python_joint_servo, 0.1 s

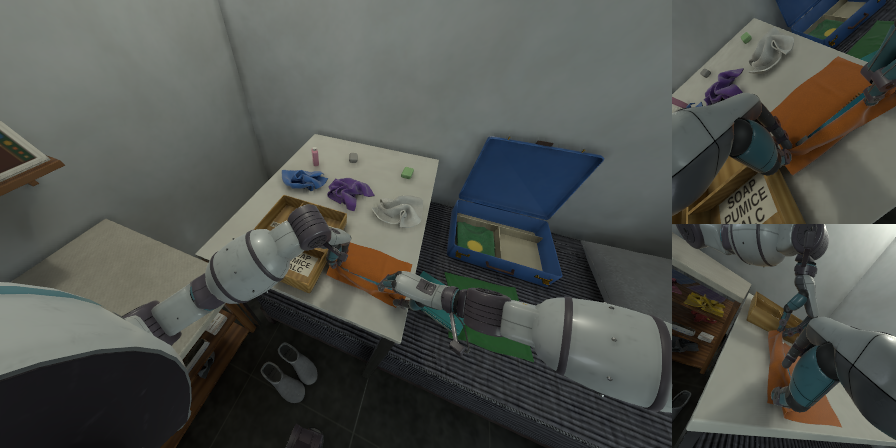R joints 90 53 -114 118 13 -3 46, 501 -16 38, 12 39 -91, 26 88 41, 23, tips 22 27 153, 22 88 155, 8 54 93. L joints 29 37 -26 126 26 -89 30, 536 179 51, -17 3 -98, -97 18 18, 0, tips 22 -51 152, 30 -69 154, 6 -65 152. Torso joints 503. Base. Head 22 49. Camera 173 29 689, 61 25 -75, 37 -93 0
right.servo_j([1.575, 0.926, -1.985, 2.064, 0.223, -0.050, 0.799])
right.gripper.move(0.023)
right.move_thumb(0.022, 0.027, 0.153)
right.move_index(0.022, 0.088, 0.155)
right.move_middle(0.008, 0.054, 0.093)
left.servo_j([0.507, 0.641, -0.452, 2.204, 0.462, -1.552, 0.524])
left.gripper.move(0.000)
left.move_thumb(0.022, -0.051, 0.152)
left.move_index(0.030, -0.069, 0.154)
left.move_middle(0.006, -0.065, 0.152)
torso.move(0.503)
base.move(0.000, 0.000, 0.000)
head.move(0.383, 0.849)

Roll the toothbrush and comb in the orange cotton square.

right.servo_j([1.568, 0.926, -1.982, 2.063, 0.221, -0.051, 0.797])
right.move_index(0.021, 0.088, 0.155)
left.move_thumb(0.023, -0.063, 0.147)
left.move_index(0.029, -0.058, 0.150)
left.move_middle(0.006, -0.064, 0.152)
